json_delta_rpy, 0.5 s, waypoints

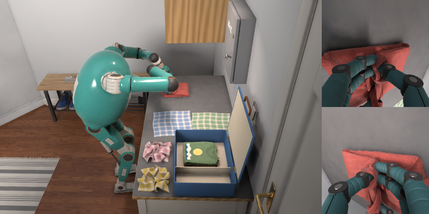R 435 55 49, 56 6 -83, -82 20 -54, 0, tips 0 -7 146, 12 7 144, -12 6 147. L 458 172 50, 52 -17 -84, 83 -14 54, 0, tips 0 9 146, 12 -4 147, -12 -7 147. Base. Camera 200 -1671 1187, 7 80 -59, 99 -12 -4

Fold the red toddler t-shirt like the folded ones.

{"right": {"position": {"x": 1.7, "y": -2.2, "z": 0.0}, "rotation": {"roll": 0.0, "pitch": 0.1, "yaw": -0.1}, "thumb": {"thumb_x": 0.0, "thumb_y": 33.3, "thumb_z": -23.2}, "index": {"index_x": 0.0, "index_y": -22.6, "index_z": -12.3}, "middle": {"middle_x": 0.0, "middle_y": -26.3, "middle_z": -16.0}}, "left": {"position": {"x": 0.1, "y": -1.1, "z": -0.5}, "rotation": {"roll": 0.0, "pitch": -0.1, "yaw": 0.0}, "thumb": {"thumb_x": 0.0, "thumb_y": -23.0, "thumb_z": -13.2}, "index": {"index_x": 0.0, "index_y": 17.3, "index_z": -8.9}, "middle": {"middle_x": 0.0, "middle_y": 18.3, "middle_z": -9.3}}, "base": {"forward": -0.3, "left": 0.0, "turn_left": 0.0}}
